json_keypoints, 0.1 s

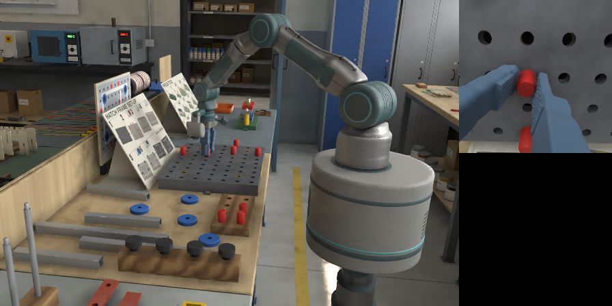R 659 -208 61, 0 0 -100, -4 100 0, 22. Base. Camera -126 1266 598, 40 -86 -31, -90 -43 2
{"arm": {"points": [658.9, -208.1, 180.5, 659.8, -229.3, 60.5, 658.1, -187.2, 60.5]}, "base": [0.0, 0.0, 0.000]}

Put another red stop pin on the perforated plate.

{"arm": {"points": [658.9, -207.9, 180.0, 660.1, -236.7, 60.1, 657.8, -179.6, 60.0]}}
